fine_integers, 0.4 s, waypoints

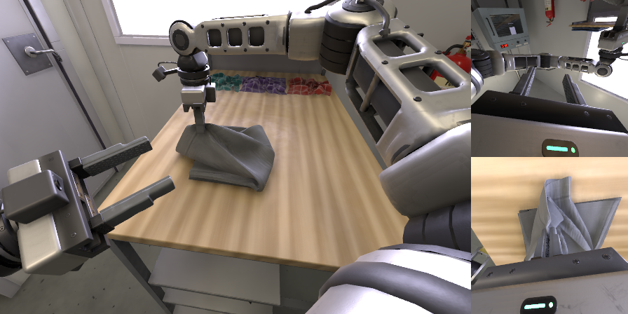R 536 -228 912, 0 0 -100, 83 -55 0, 4. L 314 -63 1029, 2 -99 10, 96 5 29, 56. Base. Head -34 40. Camera 110 -48 1191, 63 -43 -64, -56 -83 0
53631,-22814,91248,27647,14891,41,365,31389,-6348,102899,12372,9379,-10102,5591,0,0,0,-5996,6992

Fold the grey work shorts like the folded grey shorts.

51980,-21685,95748,27545,15071,56,524,31311,-6312,102925,12400,9397,-9933,5591,0,1,2,-5989,6992
